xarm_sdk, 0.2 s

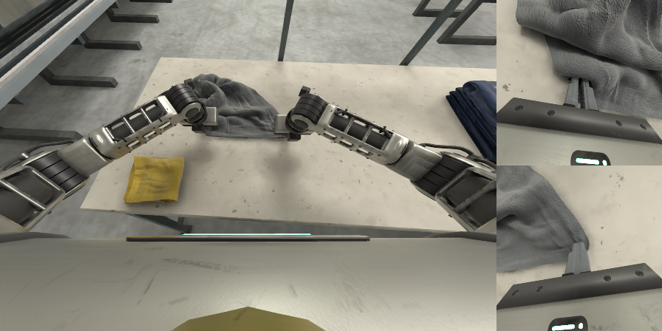R 476 -134 818, 44 0 -90, -1 -100 -1, 0. L 508 146 818, 44 -2 -90, -3 -100 0, 6. Base. Head 0 62. Camera 102 0 1275, 47 0 -88, 0 -100 0
right.set_servo_cartesian([476.4, -133.6, 817.8, -179.5, -26.4, -0.7])
right.set_gripper_position(0)
left.set_servo_cartesian([507.9, 146.2, 817.7, 179.9, -26.4, -1.8])
left.set_gripper_position(49)
base.move(0.0, 0.0, 0.0)
head.move(-0.1, 62.0)

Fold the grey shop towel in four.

right.set_servo_cartesian([467.6, -151.3, 807.9, -180.3, -25.1, -1.6])
left.set_servo_cartesian([494.1, 131.3, 805.9, 179.9, -24.9, -2.3])
left.set_gripper_position(58)
base.move(-0.2, 0.0, 0.0)
